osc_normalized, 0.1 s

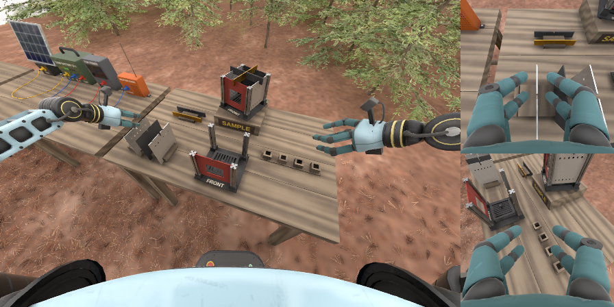R 445 -280 256, 54 54 -64, 71 -71 0, 46, tips 19 -31 131, 19 31 131, -19 31 131, -19 -30 131. L 615 406 176, 66 -24 -71, -34 -94 0, 28, tips 18 22 131, 19 -22 131, -19 -22 131, -19 22 131. Base. Camera 127 1 595, 60 0 -80, 1 -100 0

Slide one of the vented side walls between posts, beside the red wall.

[0.000, 0.000, 0.000, 0.000, 0.000, 0.000, 0.17, 0.000, 0.000, 0.000, 0.000, 0.000, 0.000, 0.000, 0.000, 0.000, 0.000, 0.000, 0.000, 0.000, -0.002, -0.021, 0.000, 0.000, 0.000, 0.54, 0.000, -0.013, 0.003, 0.000, 0.020, 0.000, 0.000, 0.019, 0.000, 0.000, -0.018, 0.001, 0.000, 0.000, 0.000]
